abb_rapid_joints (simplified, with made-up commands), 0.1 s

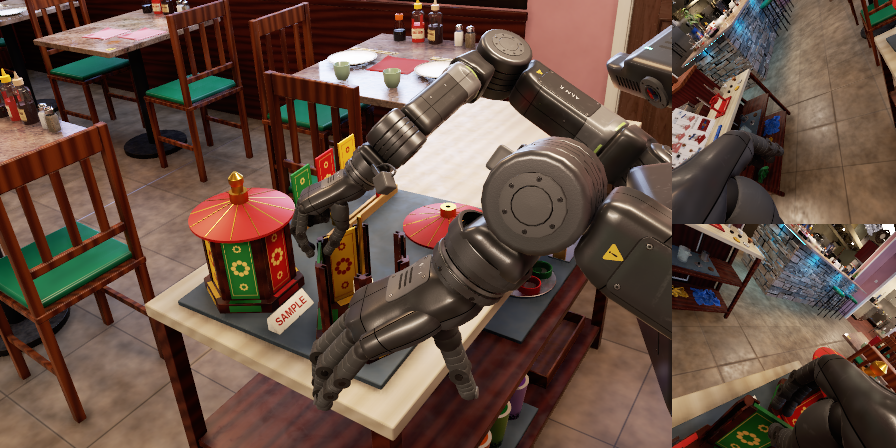R joints 131 30 -111 99 76 -59 68, 588 -75 181, 15 3 -99, 98 15 15, 12, tips 15 34 123, 23 61 125, 7 61 125, -10 42 58, -22 41 52. L joints 14 120 29 101 114 -79 25, 411 380 344, 0 0 -100, -100 0 0, 96, tips 15 12 123, 21 -106 124, 4 -106 125, -13 -107 122, -28 -104 102. Torso joints 193. Base. Camera 360 788 748, 19 -84 -51, -98 -18 -8
T_ROB_R: MoveAbsJ [131.4,30.1,-111.2,99.4,75.6,-58.9,68.1], v10, fine, tool0;
T_ROB_R: g_MoveTo 12.5;
T_ROB_R: Set_thumb [14.6,33.6,123.4];
T_ROB_R: Set_index [23.4,61.1,125.1];
T_ROB_R: Set_middle [6.8,61.0,124.6];
T_ROB_R: Set_ring [-10.5,41.9,57.6];
T_ROB_R: Set_little [-22.2,41.3,52.4];
T_ROB_L: MoveAbsJ [14.2,120.2,28.8,101.3,114.0,-79.4,24.6], v10, fine, tool0;
T_ROB_L: g_MoveTo 96.0;
T_ROB_L: Set_thumb [15.0,12.0,123.1];
T_ROB_L: Set_index [21.1,-105.6,124.2];
T_ROB_L: Set_middle [4.0,-106.2,125.3];
T_ROB_L: Set_ring [-12.6,-106.9,121.5];
T_ROB_L: Set_little [-28.2,-104.4,102.2];
Set_torso [193.1];
Set_base [0.0,0.0,0.0];

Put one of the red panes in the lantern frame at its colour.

T_ROB_R: MoveAbsJ [134.6,32.9,-110.1,98.5,79.6,-62.6,65.2], v200, fine, tool0;
T_ROB_R: g_MoveTo 23.2;
T_ROB_R: Set_thumb [14.6,27.6,124.1];
T_ROB_R: Set_index [23.4,65.5,125.2];
T_ROB_R: Set_middle [6.8,65.0,124.7];
T_ROB_R: Set_ring [-10.5,41.5,61.9];
T_ROB_R: Set_little [-21.2,39.9,56.8];
T_ROB_L: MoveAbsJ [14.2,120.3,28.9,101.4,114.0,-79.4,24.7], v10, fine, tool0;
Set_base [-0.1,-0.1,0.0];
